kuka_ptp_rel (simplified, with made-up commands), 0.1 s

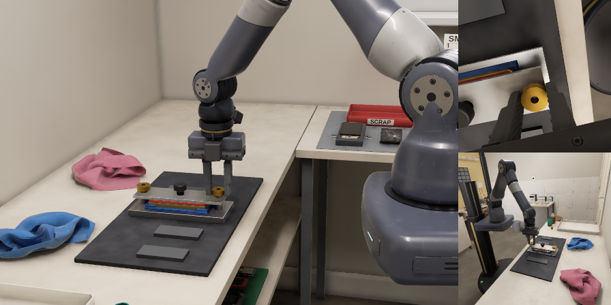R joints 32 53 90 0 37 65, 442 -239 70, 0 0 -100, -99 13 0, 28. Torso joints 539. Base. Camera 323 979 557, 7 -95 -32, -100 -7 -2

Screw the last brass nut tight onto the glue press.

PTP_REL {A1 -0.03, A2 -0.05, A3 0.15, A4 -0.10, A5 -0.26, A6 12.87}
GRIP(17.0)
